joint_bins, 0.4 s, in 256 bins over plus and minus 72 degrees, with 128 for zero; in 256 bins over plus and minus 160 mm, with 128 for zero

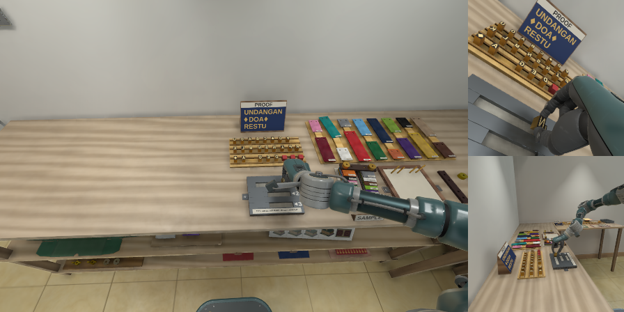R joints 48 65 -83 120 8 -58 86, 493 -204 52, 19 1 -98, 98 -6 19, 6, tips 15 32 124, 16 60 125, 6 45 63, -10 43 56, -22 42 51. Torso joints 736. Base. Camera 128 -9 651, 62 -3 -78, -5 -100 0

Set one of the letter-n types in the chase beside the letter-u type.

127 127 128 126 126 129 128 0 128 128 128 128 128 128 128 128 128 128 128 128 128 128 128 128 128 128 128
